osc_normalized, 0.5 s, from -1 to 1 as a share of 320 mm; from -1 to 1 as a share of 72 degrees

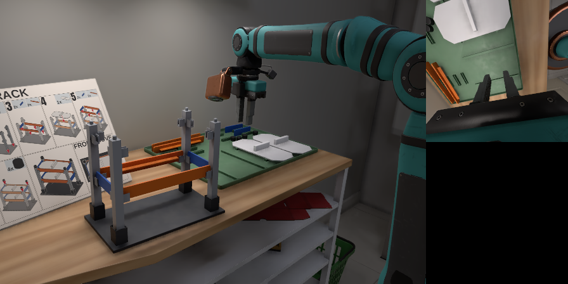R 524 -377 153, 0 1 -100, -89 45 0, 28. Camera 220 653 446, 34 -88 -33, -93 -38 4

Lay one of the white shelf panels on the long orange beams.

[-0.056, -0.327, -0.198, 0.001, 0.002, 0.020, 0.50]
